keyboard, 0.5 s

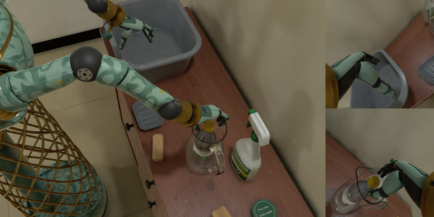R 128 814 485, 14 99 6, 95 -15 29, 50, tips 12 8 105, 18 70 106, 3 70 105. L -86 797 782, 0 100 0, -94 0 -34, 81, tips 13 10 103, 18 -89 104, 3 -89 105. Camera 1042, 0 83 55, 100 0 0

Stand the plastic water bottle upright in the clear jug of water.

R> a9 r79 s2 z7 thumb 0 -3 0 index 0 3 0 middle 0 3 0
